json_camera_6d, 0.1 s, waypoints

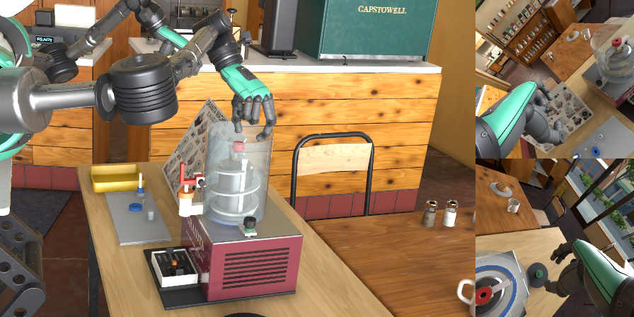R 27 -58 1222, -8 93 35, 82 26 -51, 42, tips 15 18 124, 24 75 125, 6 75 125, -10 40 66, -21 39 59. L -159 -211 1549, -9 93 35, -99 -3 -16, 29, tips 16 -16 107, 16 -78 108, 6 -44 74, -10 -40 66, -22 -39 60. Base. Camera 790, 8 -93 -36
{"right": {"position": [0.027, -0.058, 1.222], "rotation": [0.569, -0.244, 0.786, 0.819, 0.262, -0.511], "gripper": 0.042, "thumb": [0.015, 0.018, 0.124], "index": [0.024, 0.075, 0.125], "middle": [0.006, 0.075, 0.125], "ring": [-0.010, 0.040, 0.066], "little": [-0.021, 0.039, 0.059]}, "left": {"position": [-0.159, -0.211, 1.549], "rotation": [0.137, 0.363, -0.921, -0.987, -0.033, -0.160], "gripper": 0.029, "thumb": [0.016, -0.016, 0.107], "index": [0.016, -0.078, 0.108], "middle": [0.006, -0.044, 0.074], "ring": [-0.010, -0.040, 0.066], "little": [-0.022, -0.039, 0.060]}, "base": [0.000, 0.000, 0.000]}

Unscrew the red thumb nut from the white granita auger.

{"right": {"position": [0.013, -0.084, 1.307], "rotation": [0.782, -0.163, 0.601, 0.618, 0.320, -0.718], "gripper": 0.041, "thumb": [0.015, 0.018, 0.125], "index": [0.024, 0.075, 0.125], "middle": [0.006, 0.075, 0.125], "ring": [-0.010, 0.039, 0.065], "little": [-0.021, 0.039, 0.058]}, "left": {"position": [-0.159, -0.210, 1.549], "rotation": [0.144, 0.366, -0.919, -0.985, -0.031, -0.167], "gripper": 0.030, "thumb": [0.016, -0.016, 0.107], "index": [0.016, -0.078, 0.108], "middle": [0.006, -0.043, 0.074], "ring": [-0.010, -0.040, 0.067], "little": [-0.021, -0.039, 0.060]}, "base": [0.000, 0.000, 0.000]}
